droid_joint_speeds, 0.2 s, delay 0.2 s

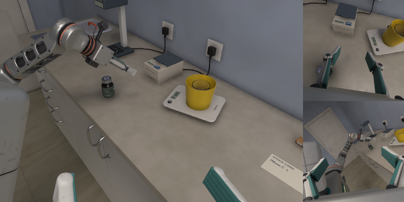R joints 88 30 -1 143 -113 96 33, 326 -92 1323, 30 95 -7, 87 -30 -38, 144. L joints 77 72 -38 110 -142 96 2, 664 485 1069, 73 0 -69, 0 -100 0, 74. Torso joints 199. Camera 246 -198 1520, 49 62 -61, 78 -63 -1

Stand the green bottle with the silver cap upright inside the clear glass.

[-0.01, 0.00, 0.00, 0.00, 0.00, 0.00, -0.01, 0.00, -0.28, 0.66, 0.00, 0.16, 0.47, -0.59, 0.33, 0.49, 0.000]
